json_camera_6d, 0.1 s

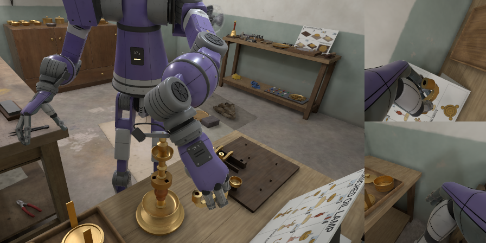R -441 40 771, 27 94 22, -63 34 -70, 96, tips 15 -12 123, 21 106 124, 4 106 125, -13 107 122. L 62 158 488, 31 73 61, -41 -47 78, 5, tips 15 -34 124, 24 -55 125, 6 -54 126, -10 -43 56. Base. Camera 1365, 7 -87 -49
{"right": {"position": [-0.441, 0.040, 0.771], "rotation": [0.728, -0.048, -0.684, -0.632, 0.340, -0.696], "gripper": 0.096, "thumb": [0.015, -0.012, 0.123], "index": [0.021, 0.106, 0.124], "middle": [0.004, 0.106, 0.125], "ring": [-0.013, 0.107, 0.122]}, "left": {"position": [0.062, 0.158, 0.488], "rotation": [-0.858, 0.489, -0.158, -0.413, -0.474, 0.778], "gripper": 0.005, "thumb": [0.015, -0.034, 0.124], "index": [0.024, -0.055, 0.125], "middle": [0.006, -0.054, 0.126], "ring": [-0.010, -0.043, 0.056]}, "base": [0.000, 0.000, 0.000]}

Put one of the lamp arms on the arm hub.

{"right": {"position": [-0.441, 0.040, 0.771], "rotation": [0.726, -0.051, -0.686, -0.633, 0.340, -0.696], "gripper": 0.096, "thumb": [0.015, -0.012, 0.123], "index": [0.021, 0.106, 0.124], "middle": [0.004, 0.106, 0.125], "ring": [-0.013, 0.107, 0.122]}, "left": {"position": [0.021, 0.164, 0.476], "rotation": [-0.871, 0.471, -0.139, -0.381, -0.471, 0.796], "gripper": 0.000, "thumb": [0.015, -0.052, 0.118], "index": [0.022, -0.048, 0.123], "middle": [0.005, -0.044, 0.121], "ring": [-0.010, -0.042, 0.056]}, "base": [0.000, 0.000, 0.000]}
